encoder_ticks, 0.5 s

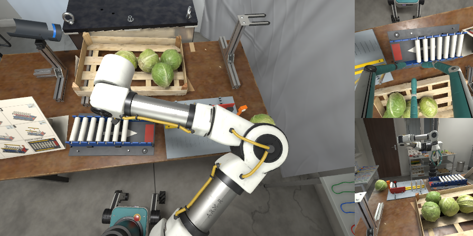R joints 121 44 -92 124 107 -83 25, 520 -71 248, 11 16 -98, 56 81 19, 47, tips 0 -30 199, 25 15 199, -26 15 199. Torso joints 254. Base. Camera 227 -263 868, 41 -2 -91, 3 -100 3
3426,2550,1003,3463,3271,1107,2334,47,0,-30,199,25,15,199,-26,15,199,254,0,0,2048

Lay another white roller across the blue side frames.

3493,2674,973,3472,3295,1028,2489,47,0,-30,199,25,15,199,-25,15,199,253,0,0,2048
